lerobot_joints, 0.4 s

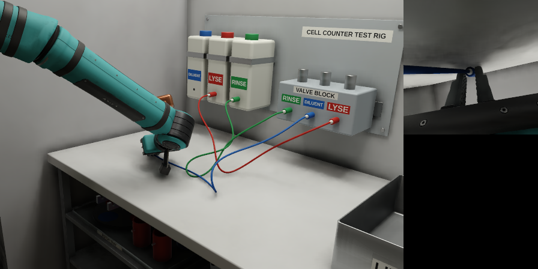R joints -2 4 123 66 65 -119, 638 204 17, 10 83 -55, -99 12 0, 16. Camera 167 -813 421, 51 81 -30, 85 -53 3
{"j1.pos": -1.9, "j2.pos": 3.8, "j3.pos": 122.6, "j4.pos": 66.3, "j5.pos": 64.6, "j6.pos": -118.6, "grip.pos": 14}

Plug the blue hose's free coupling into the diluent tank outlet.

{"j1.pos": -2.1, "j2.pos": 3.8, "j3.pos": 122.6, "j4.pos": 66.5, "j5.pos": 64.5, "j6.pos": -118.7, "grip.pos": 0}
